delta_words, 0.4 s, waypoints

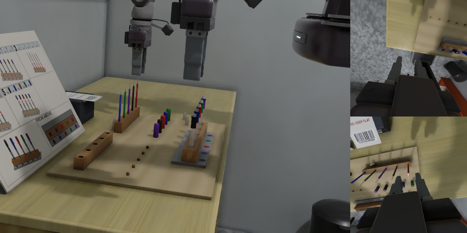R -95 212 1339, 0 100 0, 17 0 99, 34. L 43 113 756, 0 100 0, 17 0 99, 34. Base. Camera 369, 2 25 97, 100 -9 0

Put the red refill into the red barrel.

R down 29 tipaway 0 L right 0 tipaway 0 B500500500
